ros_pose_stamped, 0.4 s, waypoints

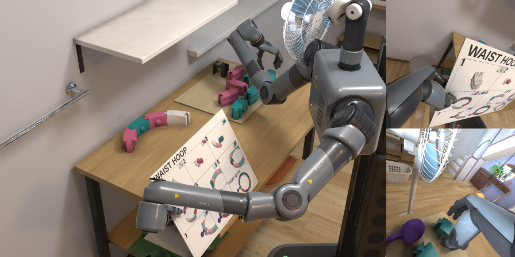R 191 -704 102, 1 -12 -99, -100 -6 0, 51, tips 17 13 124, 27 80 125, 6 80 125, -16 80 121. L 581 301 148, -67 -55 -50, -74 44 51, 0, tips 17 -40 124, 24 -52 126, 6 -53 124, -13 -55 121. Camera 510 1410 1205, 1 -82 -57, -100 0 -2
right_pose: {position: {x: 0.1908, y: -0.7039, z: 0.1024}, orientation: {x: 0.727, y: -0.684, z: 0.045, w: 0.042}}
right_gripper: {position: 0.0505}
right_thumb: {thumb_x: 0.0168, thumb_y: 0.0131, thumb_z: 0.1238}
right_index: {index_x: 0.0266, index_y: 0.0800, index_z: 0.1250}
right_middle: {middle_x: 0.0056, middle_y: 0.0802, middle_z: 0.1251}
right_ring: {ring_x: -0.0156, ring_y: 0.0802, ring_z: 0.1209}
left_pose: {position: {x: 0.5807, y: 0.3009, z: 0.1479}, orientation: {x: 0.530, y: -0.684, z: 0.015, w: 0.500}}
left_gripper: {position: 0.0000}
left_thumb: {thumb_x: 0.0173, thumb_y: -0.0396, thumb_z: 0.1235}
left_index: {index_x: 0.0239, index_y: -0.0525, index_z: 0.1256}
left_middle: {middle_x: 0.0056, middle_y: -0.0535, middle_z: 0.1239}
left_ring: {ring_x: -0.0133, ring_y: -0.0550, ring_z: 0.1208}

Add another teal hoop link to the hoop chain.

right_pose: {position: {x: 0.1708, y: -0.7019, z: 0.0845}, orientation: {x: 0.693, y: -0.717, z: 0.048, w: 0.053}}
right_gripper: {position: 0.0508}
right_thumb: {thumb_x: 0.0168, thumb_y: 0.0125, thumb_z: 0.1238}
right_index: {index_x: 0.0269, index_y: 0.0801, index_z: 0.1250}
right_middle: {middle_x: 0.0056, middle_y: 0.0802, middle_z: 0.1250}
right_ring: {ring_x: -0.0156, ring_y: 0.0798, ring_z: 0.1209}
left_pose: {position: {x: 0.5804, y: 0.3009, z: 0.1485}, orientation: {x: 0.530, y: -0.684, z: 0.015, w: 0.500}}
left_thumb: {thumb_x: 0.0243, thumb_y: -0.0716, thumb_z: 0.1075}
left_index: {index_x: 0.0219, index_y: -0.0300, index_z: 0.1150}
left_middle: {middle_x: 0.0056, middle_y: -0.0446, middle_z: 0.1192}
left_ring: {ring_x: -0.0143, ring_y: -0.0534, ring_z: 0.1201}
